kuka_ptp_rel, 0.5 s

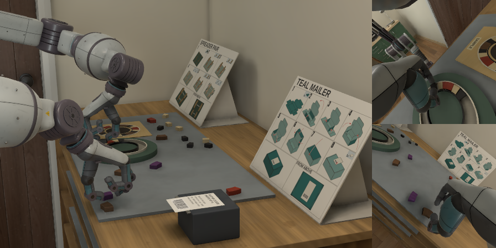R joints 75 76 -90 117 52 -38 34, 579 -336 933, 1 1 -100, 92 38 1, 14, tips 24 34 133, 26 82 135, 9 54 93. L joints 80 36 -87 97 97 -102 -127, 556 130 939, 11 -2 -99, 98 -17 12, 7, tips 24 -37 133, 27 -74 135, 9 -55 81. Torso joints 555. Base. Camera 610 -1756 1506, 11 96 -27, 99 -12 -2

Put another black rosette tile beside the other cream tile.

R: PTP_REL {A1 -1.04, A2 -0.41, A3 -0.05, A4 0.27, A5 -2.06, A6 0.21, A7 1.71}
R: GRIP(13.6)
L: PTP_REL {A1 -0.58, A2 0.15, A3 -0.31, A4 0.77, A5 -1.14, A6 0.73, A7 0.56}
L: GRIP(0.0)
